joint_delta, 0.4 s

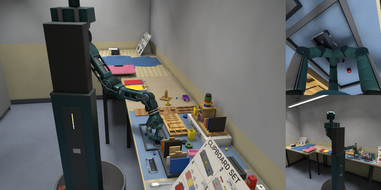R joints 118 35 57 -14 -55 -158, -196 -480 809, 0 0 -100, 72 70 1, 0, tips 0 -8 137, 5 3 137, -7 4 137. Torso joints 691. Base. Camera -1305 -521 1569, 91 9 -40, 10 -99 1

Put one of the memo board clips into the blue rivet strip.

R499501507501492498501t500492498i506503497m495503496 B500500500
